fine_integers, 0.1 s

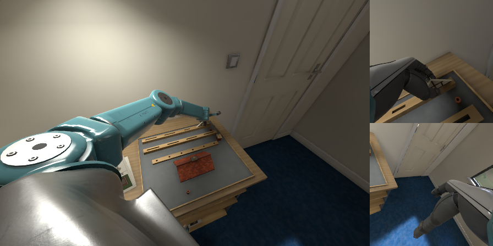R 429 -200 308, 0 0 -100, 100 0 0, 96, tips 15 -12 123, 21 106 124, 4 106 125. L 669 407 51, 32 -12 -94, -45 -89 -4, 24, tips 15 -28 124, 21 -66 125, 4 -66 125. Base. Head 43 41. Camera 108 57 618, 55 51 -66, 68 -73 0
42864,-19983,30841,-22217,-22211,4,9600,1501,-1202,12307,2122,10563,12425,403,10632,12533,66890,40702,5111,29730,-7142,5323,2366,1454,-2766,12429,2072,-6618,12544,367,-6648,12508,0,0,0,7513,7225

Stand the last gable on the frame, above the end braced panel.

42859,-19976,30845,-22217,-22212,-1,9600,1500,-1198,12309,2123,10560,12426,403,10630,12534,66910,40716,4765,29745,-7139,5341,2362,1462,-2784,12431,2070,-6577,12543,376,-6571,12505,-21,11,0,7492,7223
